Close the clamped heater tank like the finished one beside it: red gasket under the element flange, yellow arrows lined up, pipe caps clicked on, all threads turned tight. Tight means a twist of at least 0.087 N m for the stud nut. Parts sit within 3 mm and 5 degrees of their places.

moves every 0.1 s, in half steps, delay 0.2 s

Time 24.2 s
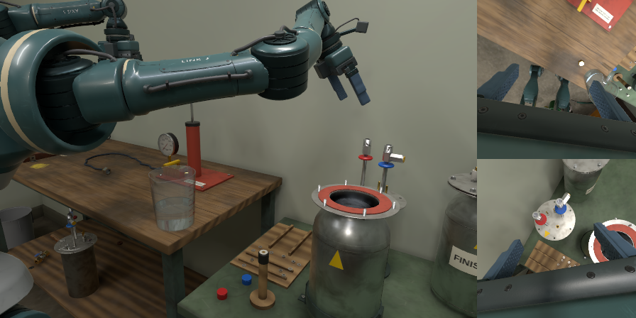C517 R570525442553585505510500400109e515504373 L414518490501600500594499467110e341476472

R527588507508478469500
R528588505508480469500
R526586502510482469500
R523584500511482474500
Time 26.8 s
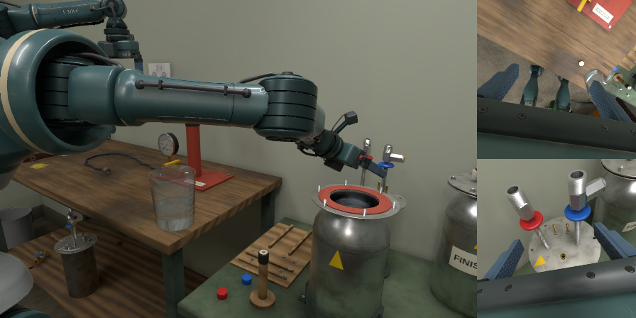C517 R586567445580550532537500407109e516516362 L414518490501600500594499467110e341476472

R527516509500502500500
R523514508
R519512507
R511506505
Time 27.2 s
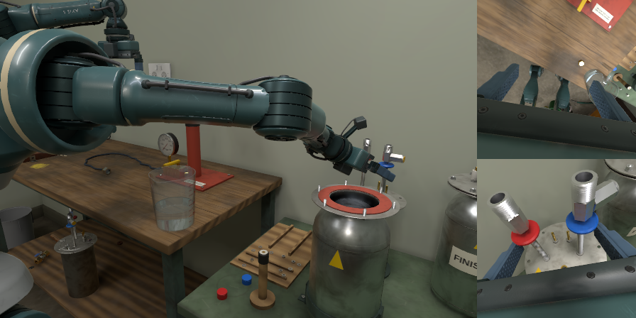C517 R593571448581550530535500406109e516518369 L414518490501600500594499467110e341476472

hold
hold
R500500500500500500460
R500500500500500500460
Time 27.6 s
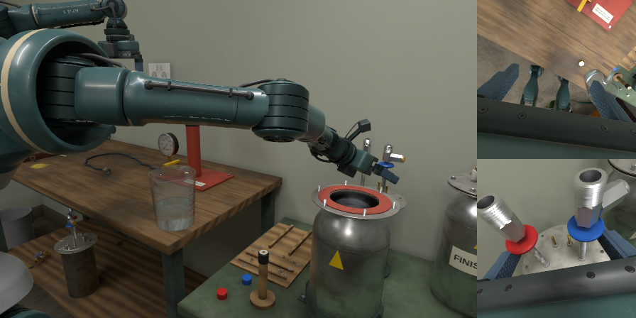C517 R596572449581550530535500406109e515519372 L414518490501600500594499467110e341476472

R500500500500500500460
R500500500500500500460
R500500500500500500460
R500500502500500500460
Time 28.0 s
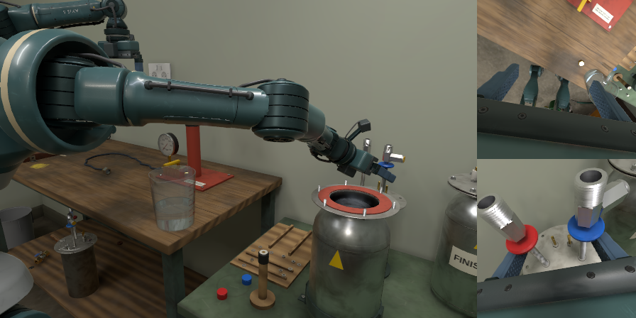C517 R596572449581550530535500406086e515519372 L414518490501600500594499467110e341476472

R500500502500500500490
R500500500500500500490
R500500500500500500490
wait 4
R500478502
R500452502
R502422500500500498500
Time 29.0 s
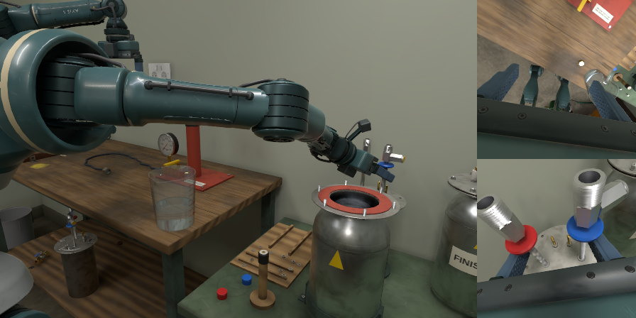C517 R596572449581550530534500406082e515519372 L414518490501600500594499467110e341476472

R500406498
R500402500
R500404500
R500406500
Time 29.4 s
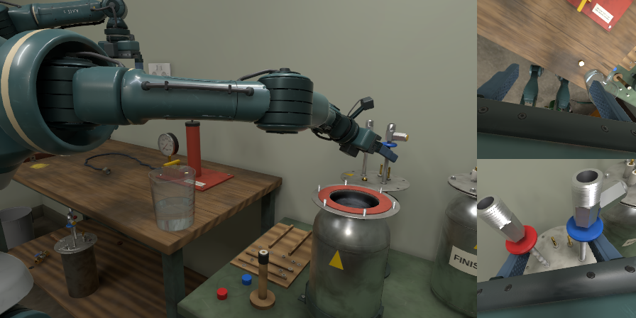C517 R596556449581551530535500406082e516516368 L415518490501600500594499467110e341476472

R500406500
R500408500501502496500e498476501
R500408500
R500408500
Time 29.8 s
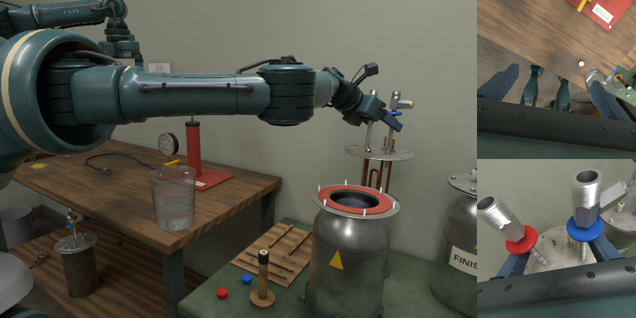C517 R596537449581551530535500406082e516512366 L415518490501600500594499467110e341476472

R498412500502496499500
R495418497502482499500
R490426489500470500500
R483428475500466500500
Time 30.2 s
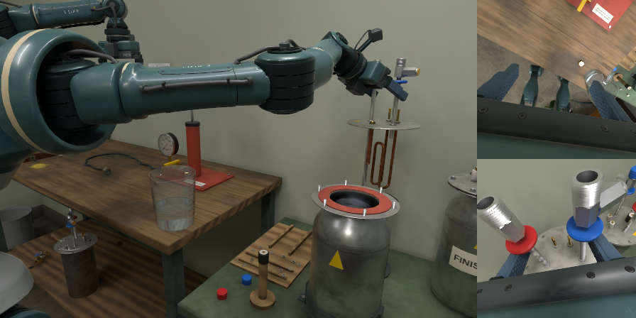C517 R595519449580551532537500407082e516507368 L415518490501600500594499467110e341476472

R476430465500464498500
R469436457500464498500
R466446454500464498500
R466458456502464499500
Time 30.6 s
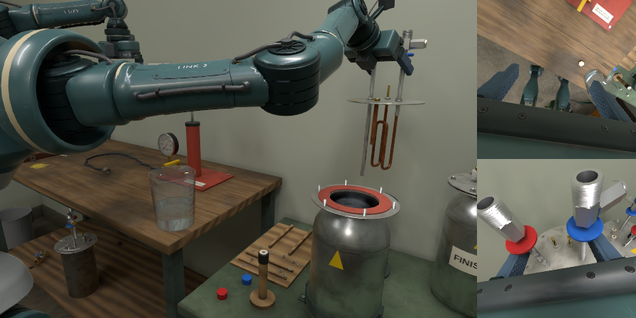C517 R591504443568551552561500420082e515506359 L415518490501600500594499467110e341476472

R465468458502464500500
R467474461500464500500
R468476461500464500500
R468482461500464500500
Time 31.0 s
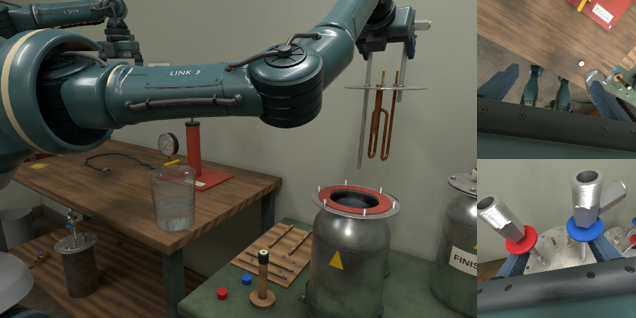C517 R584496434551550569580500440082e514508349 L415518490501600500594499467110e341476472

R468484463500462500500
R468486461500464500500
R467490461500464500500
R465492458500464500500
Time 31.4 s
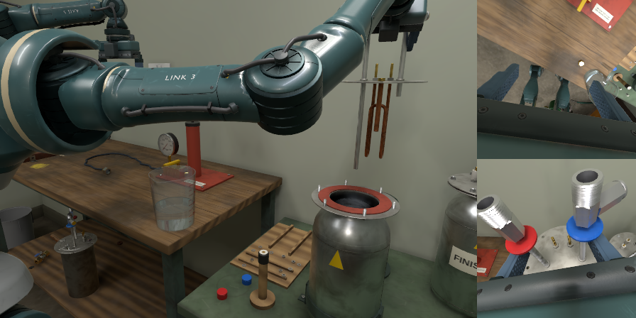C517 R577492425530550581594500465082e513509344 L415518490501600500594499467110e341476472

R465494458500464500500
R464496456500464502500
R464500454500464502500
R464504454500462500500
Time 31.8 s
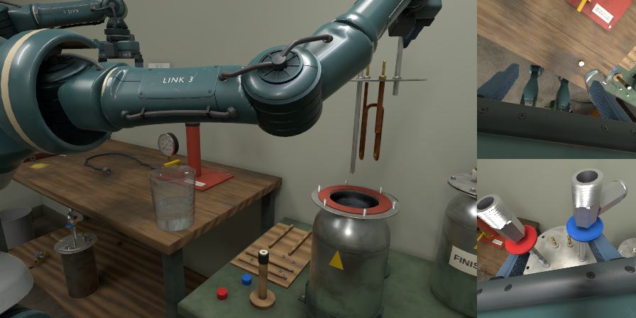C517 R570491416507550586600500492082e512509343 L415518490501600500594499467110e341476472

R464508454500462500500
R467514459500466502500
R473520467500468502500
R483522479500474502500
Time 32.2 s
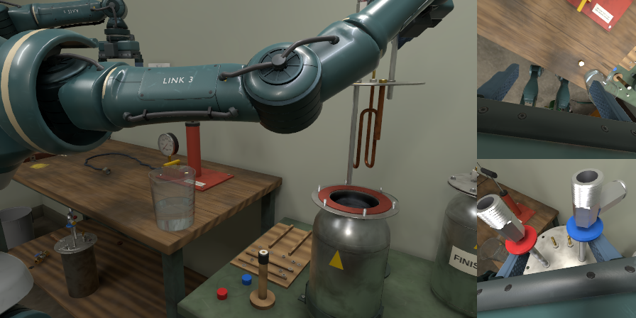C517 R562493406483550585598500520082e512508343 L415518490501600500594499467110e341476472

R490518491500482500500
hold
R498500500
hold
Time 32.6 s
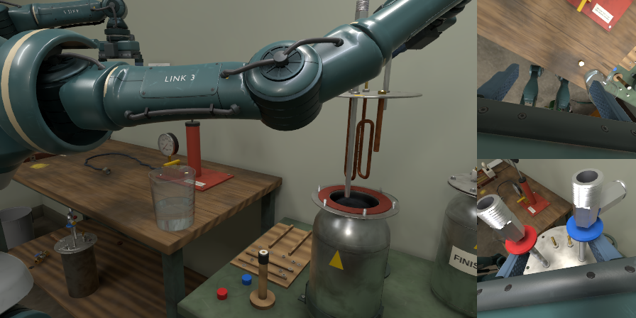C517 R559497402468550581593500537082e513508345 L415518490501600500594499467110e341476472

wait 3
R496498499
hold
R498496500
hold
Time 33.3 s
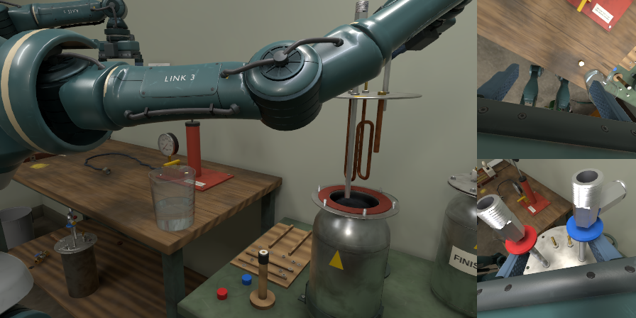C517 R559497402469550581593500536082e513508345 L415518490501600500594499467110e341476472

hold
R492512500500498500500
R487530501
R490550500500498500500
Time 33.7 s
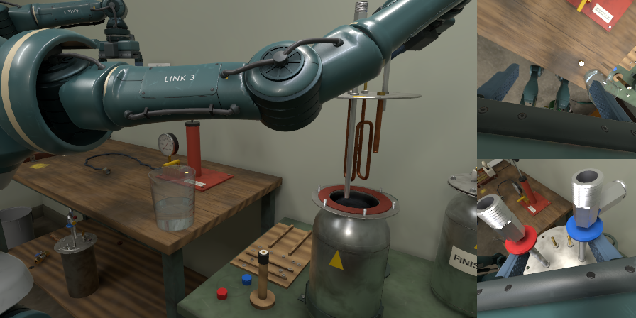C517 R559497402469550581593500536082e513508345 L415518490501600500594499467110e341476472

R496562499
R499570498
R499574496
R497574495
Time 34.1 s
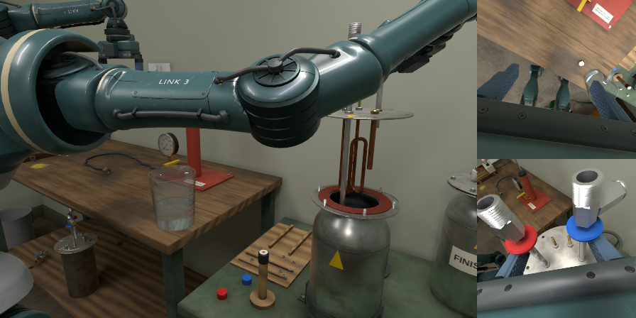C517 R557507403468550581593500537082e510512337 L415518490501600500594499467110e341476472

R499572498
R499570498
R499570496498498501500e494510492
R497570495e495512495
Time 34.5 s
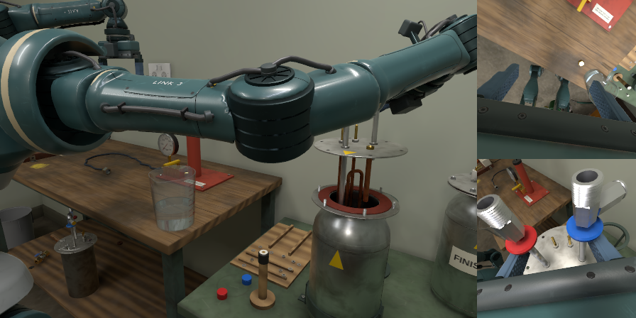C517 R557524403468549581593499537082e507514331 L415518490501600500594499467110e341476472

R499566498e499510498
R499552498
R499536498
R499516498
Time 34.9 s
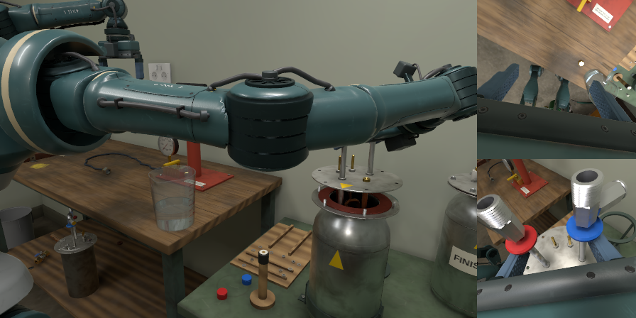C517 R557540403467550580593500538082e506516329 L415518490501600500594499467110e341476472

hold
hold
R498496500
hold
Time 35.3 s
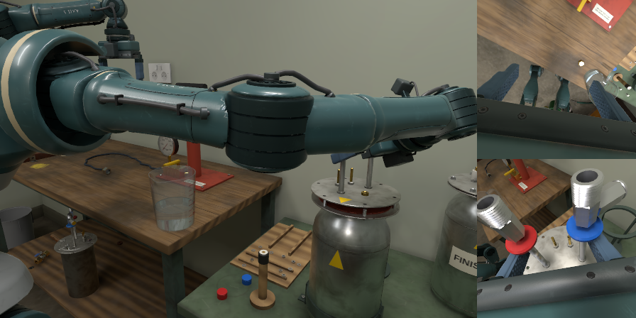C517 R557545402467550580593500538082e506516329 L415518490501600500594499467110e341476472

R500498500504502501500
R502498499506502500500
R504496499506502500500
R504496499
R502496500502500500500
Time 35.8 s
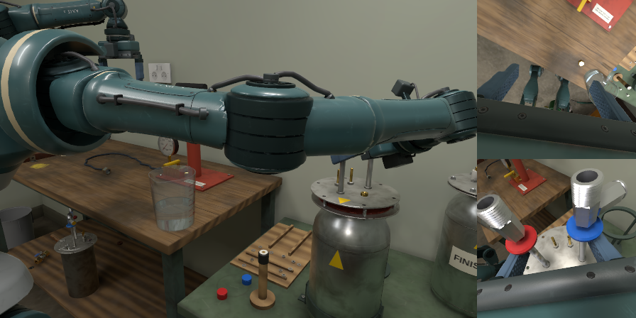C517 R557545403468548582593500537082e506517329 L415518490501600500594499467110e341476472

hold
hold
hold
hold
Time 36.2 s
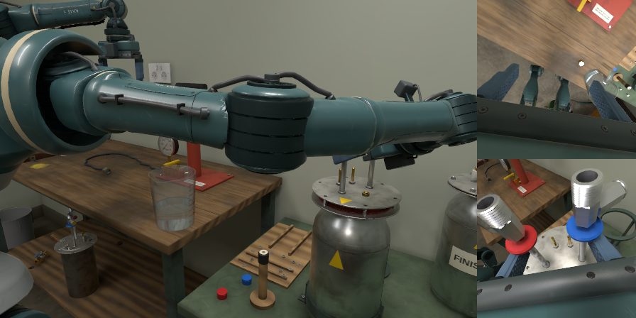C517 R558545403468547582593499536082e506517329 L415518490501600500594499467110e341476472

hold
R499496498
hold
R499496498502500500500
R498496500
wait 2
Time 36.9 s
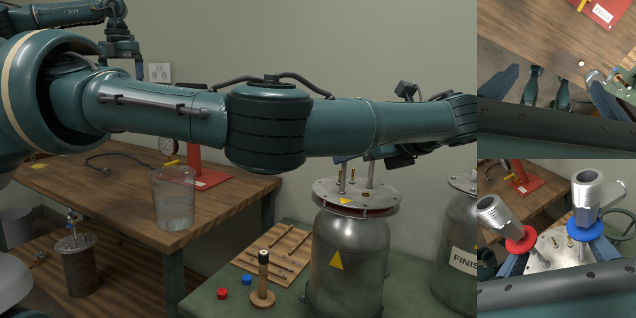C517 R558545402468546583593499536082e506517329 L415518490501600500594499467110e341476472

R500500500
R500506500
R500510500
R498510500
R499508498
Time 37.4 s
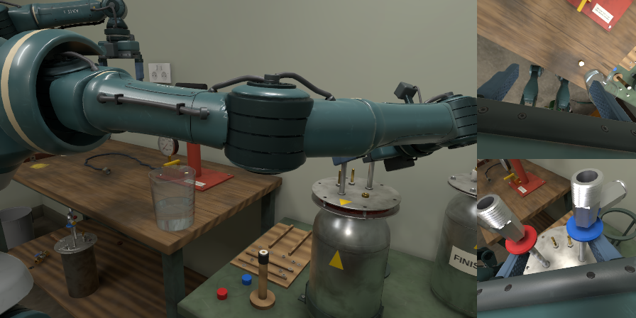C517 R558546402468546583593499536082e506517329 L415518490501600500594499467110e341476472

R499508498
hold
hold
R500502500500500500524
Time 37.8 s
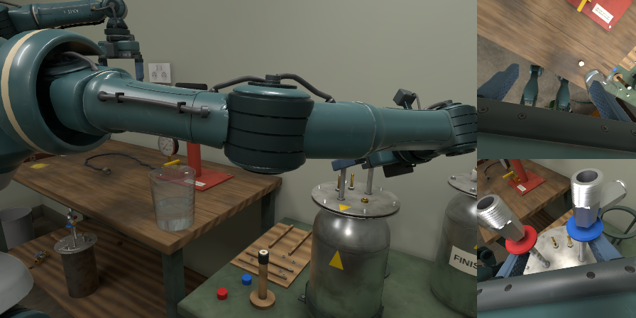C517 R558549402468546583593499536082e506517329 L415518490501600500594499467110e341476472

hold
hold
hold
hold
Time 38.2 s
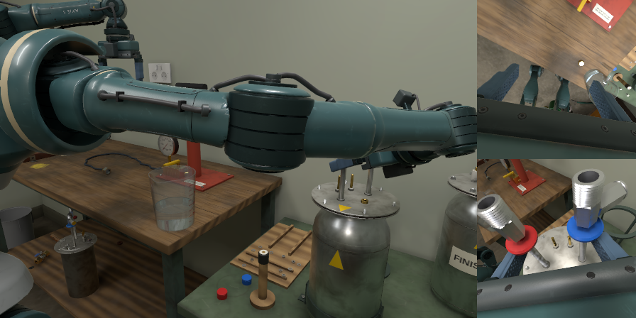C517 R558549403468546583593499537096e506517330 L414518490501600500594499467110e341476472

hold
R501498496
R506488483
R515478467
R519472455
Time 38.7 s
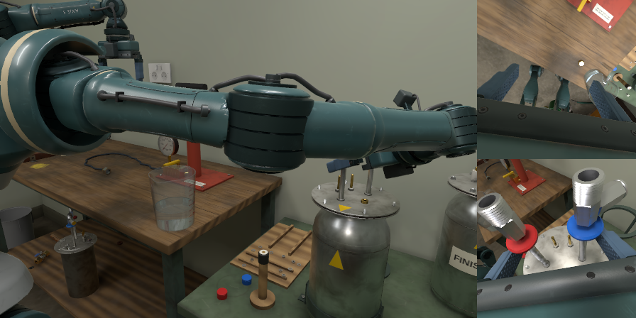C517 R558549402468546583593499536106e506517329 L414518490501600500594499467110e341476472

R518470451
R506466452502502500500
R487468451503502503500
R461492443507498504500
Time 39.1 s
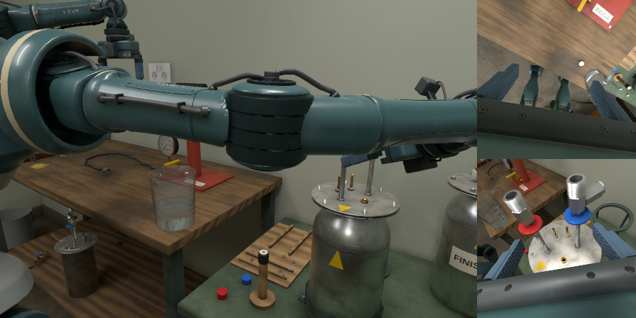C517 R562542392468546583593499536106e506516330 L414518490501600500594499467110e341476472

R440518436509494504495e454528437
R427536438511494505500
R420544449509494504484
R415544470503494503500
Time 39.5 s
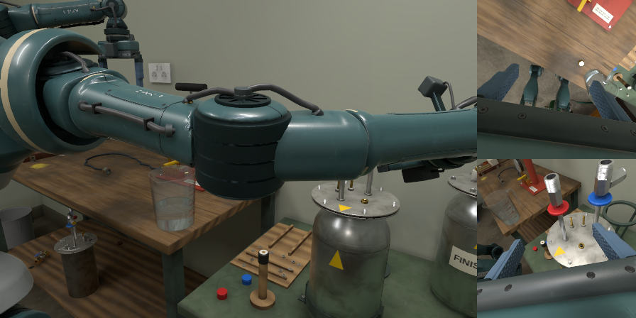C517 R552542379466541585593499538101e499519319 L414518490501600500594499467110e341476472

R410542496500496502487
R412536523494500499500
R416528547489504495489e447506464
R426524564485508494500
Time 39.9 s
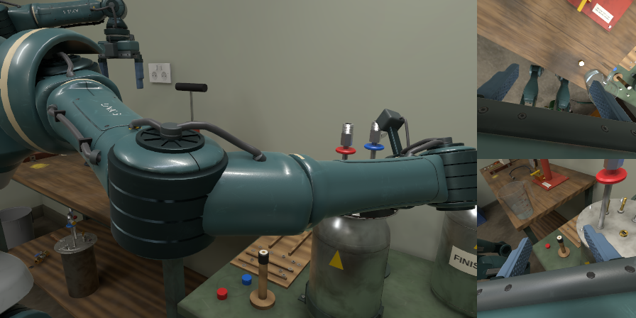C517 R533552375463539585592500540079e485525306 L414518490501600500594499467110e341476472

R436524575484512492490
R447532580483516494500
R455540580483520494490
R467552574483526494500
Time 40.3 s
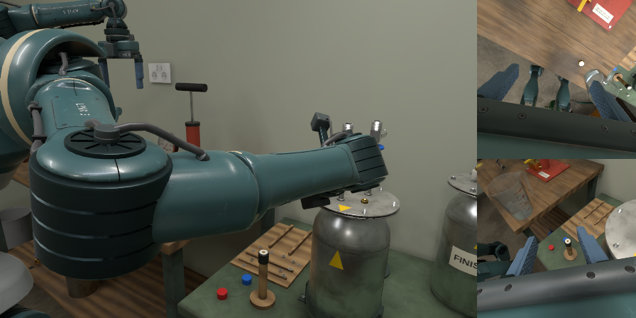C517 R518558389471550582594500533060e475524299 L414518490501600500594499467110e341476472

R480564563484532496496
R492572549488534499500
R499576539490534500500e545462528
R502570525492530498500e548466532
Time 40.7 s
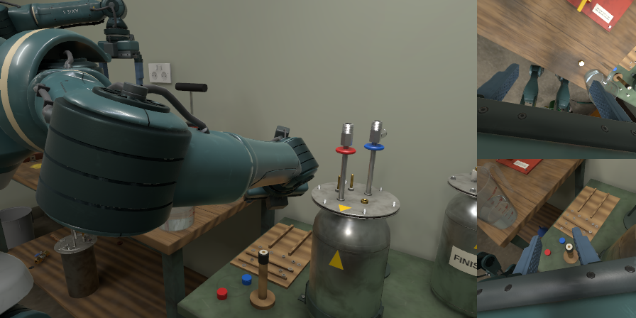C517 R512570404489561579599500513048e478517300 L414518490501600500594499467110e341476472

R504558516496524499500e548466539
R508552510496522499500e560450556
R508548508496518499500e568440573
R502542509500514502500e563450578
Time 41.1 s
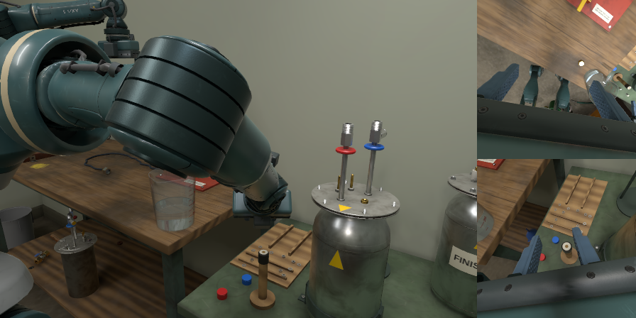C517 R513585410506565576600500492048e488510307 L414518490501600500594499467110e341476472

R505542503500516502500e549478568
R508540502498516500500
R508540500496514499500
R506542500498512500500
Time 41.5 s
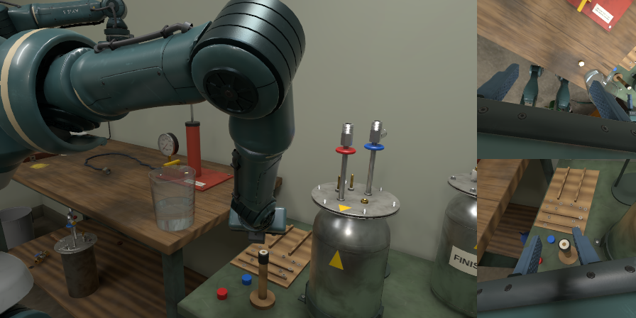C517 R514594411515566574598500480048e501500322 L414518490501600500594499467110e341476472

R504538501498508500500
R502522500
R500506500500502500500
hold
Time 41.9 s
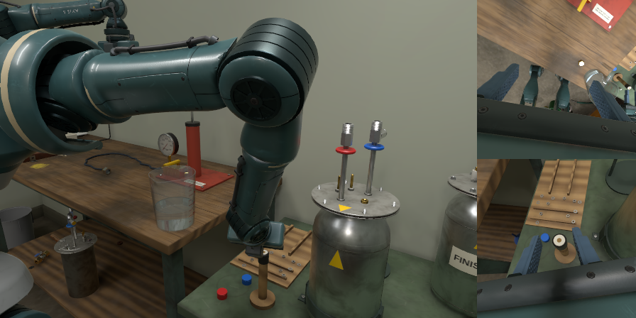C517 R515603412520567572596500473048e506504330 L414518490501600500594499467110e341476472

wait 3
R502500500
hold
hold
R500502500500500500495
R501512502
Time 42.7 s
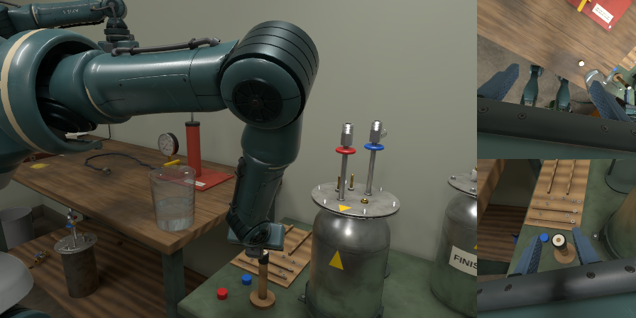C517 R515603412521567572596500472048e507504331 L414518490501600500594499467110e341476472

R502524507500500500497
R502528507
R501526504
R500522502
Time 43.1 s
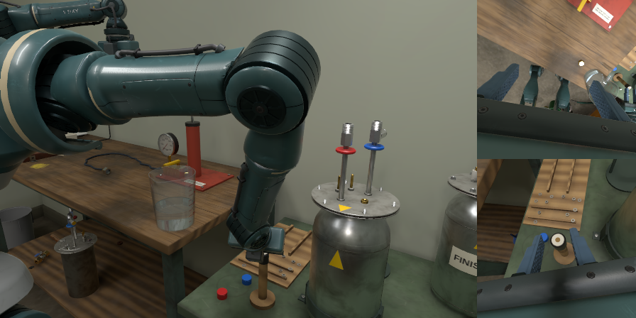C517 R515606413521567572596500472041e508506332 L414518490501600500594499467110e341476472

R500520500
R500512500
hold
hold
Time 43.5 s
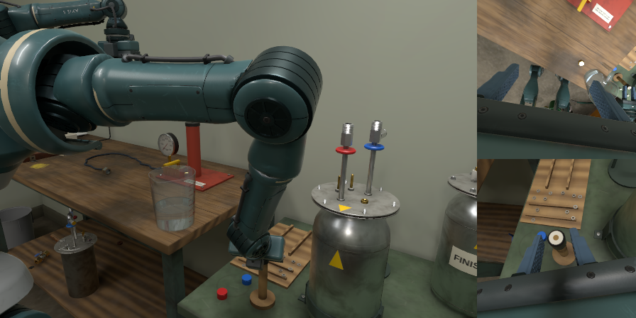C517 R515611413521567572596500472041e510510336 L414518490501600500594499467110e341476472

R500500500500500500460
hold
hold
hold
hold
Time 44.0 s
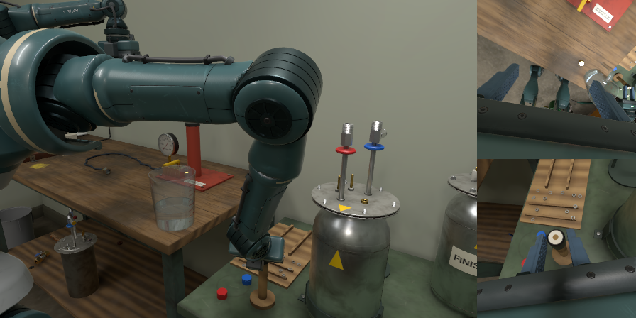C517 R515611413521567572596500472027e510510336 L414518490501600500594499467110e341476472

hold
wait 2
R500480500
R500458500
R500444500
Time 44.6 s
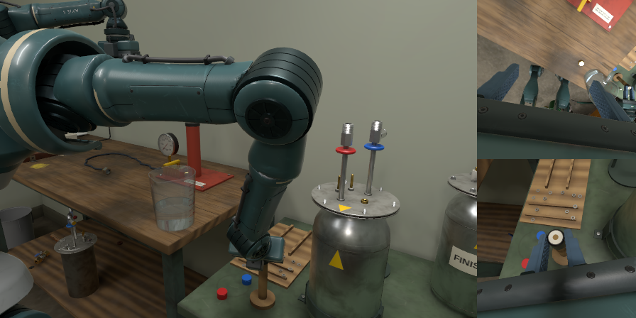C517 R515611413521567572596500472024e510510336 L414518490501600500594499467110e341476472

R500440500
R502440500
R502440500500500500500
R500438500
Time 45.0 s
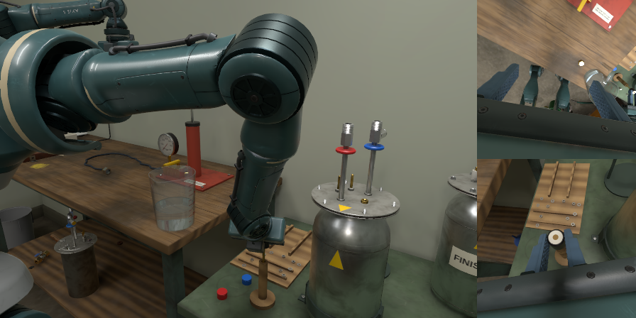C517 R515598413521567572596500472024e506503330 L414518490501600500594499467110e341476472

R500438500
R503436497500496500500
R506430493500490500500
R511420480500484500500
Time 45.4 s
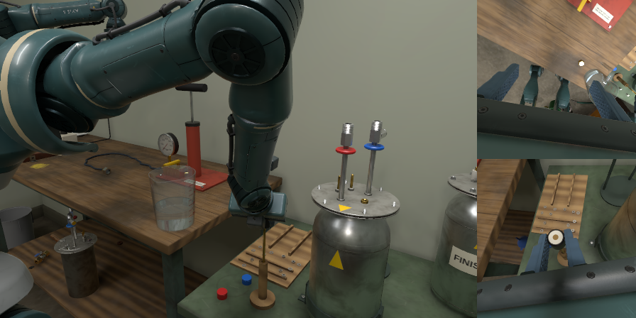C517 R515585413520567572596500473024e501493325 L414518490501600500594499467110e341476472

R519414466500476500500e427496422
R524414454500472500500e425516421
R527416449500472502500e437528437
R531420444500470502500e453528455
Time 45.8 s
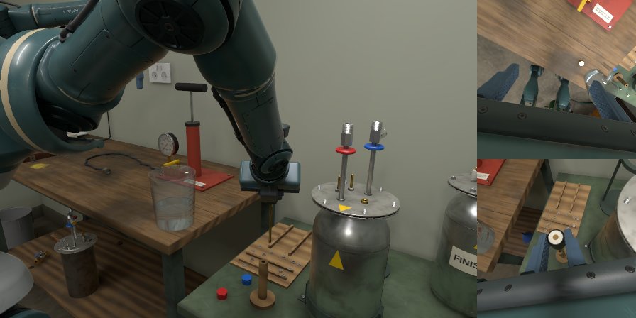C517 R518567407510567574599500487024e489486314 L414518490501600500594499467110e341476472

R533424440500470502500e472524472
R536426439500470500500
R540430440500470500500
R546432441498468501500
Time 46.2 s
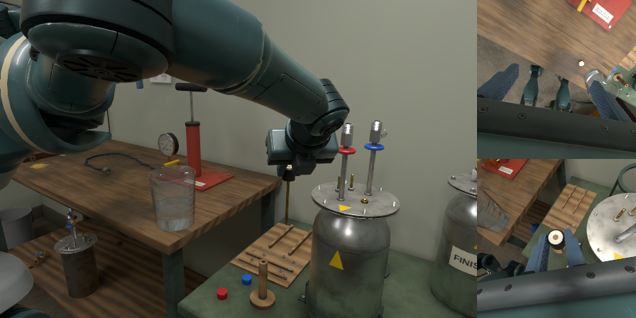C517 R525549394493567574600500509024e478492303 L414518490501600500594499467110e341476472

R551434445498468501500
R563442454498470501500
R576450469500474502500
R586472503500482502500
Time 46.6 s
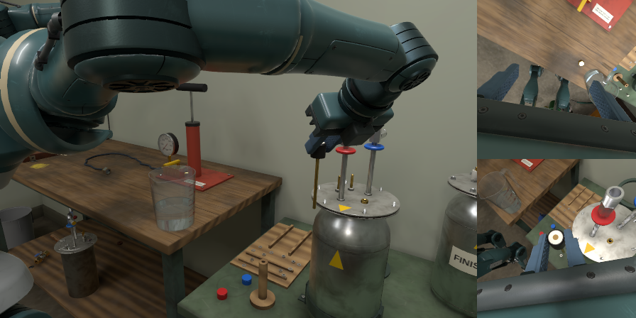C517 R535534381477567571595500532024e482494305 L414518490501600500594499467110e341476472

R590496535498492500500
R581520557498500500500
R565536562498504500500
R545538550
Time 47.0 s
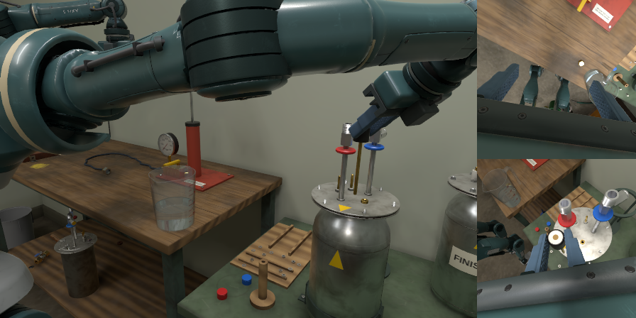C517 R554528383469567568591500542024e498497319 L414518490501600500594499467110e341476472

R527534533
R510522517
hold
hold
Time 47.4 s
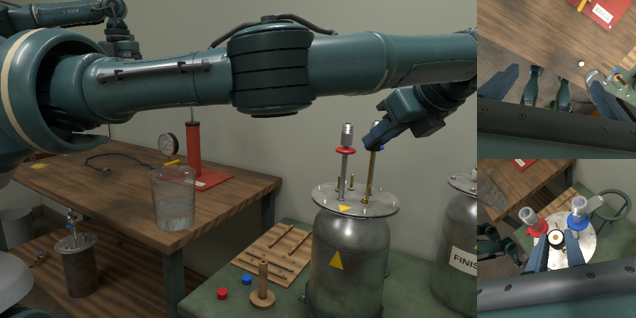C517 R562535392470567568591500541024e507503332 L414518490501600500594499467110e341476472

hold
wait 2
R499500504
R498502508
R496506507
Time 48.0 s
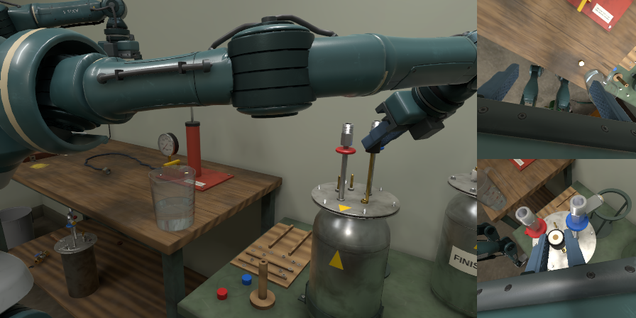C517 R562536392470567568591500541024e507503332 L414518490501600500594499467110e341476472

R497510503
R500510500
R500510500
hold
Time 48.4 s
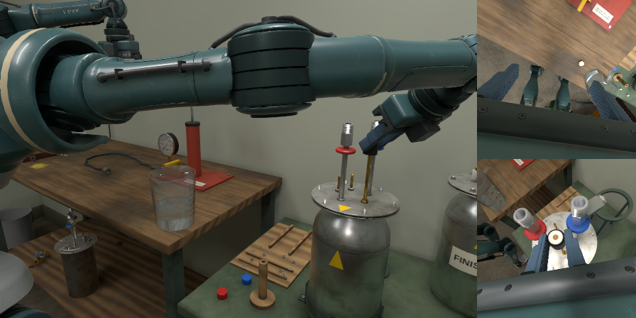C517 R561537394470567568591500541024e507503332 L414518490501600500594499467110e341476472

hold
hold
R500516500
R499532498
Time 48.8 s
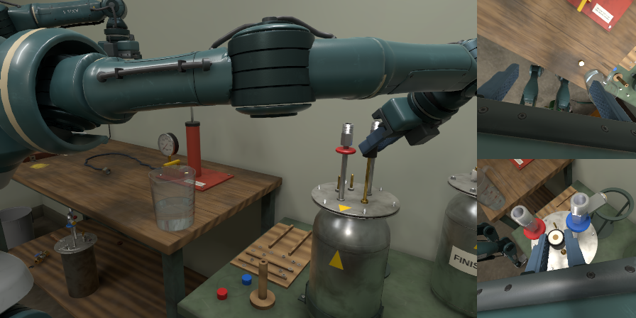C517 R561538394470567568591500541024e507503332 L414518490501600500594499467110e341476472

R499542498
R499544498
R498546500498500500500
R498546500
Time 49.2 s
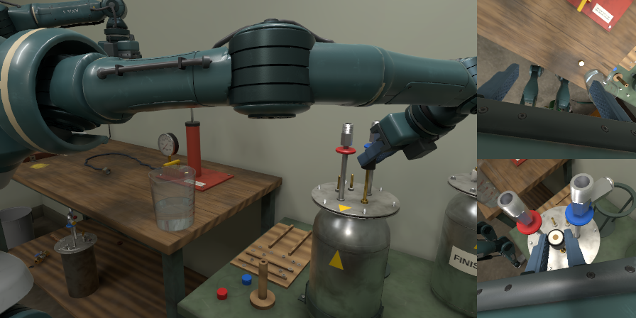C517 R561545393470567568591500540024e507504331 L414518490501600500594499467110e341476472

R497546497
R497546497
R496542499498498501500
R496536499
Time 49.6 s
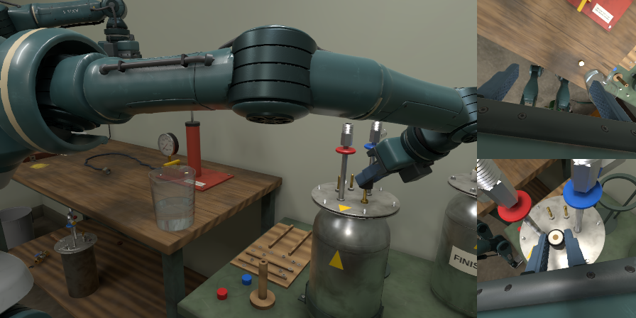C517 R561555393471567569592499540024e507505332 L414518490501600500594499467110e341476472

R496520499
hold
hold
hold
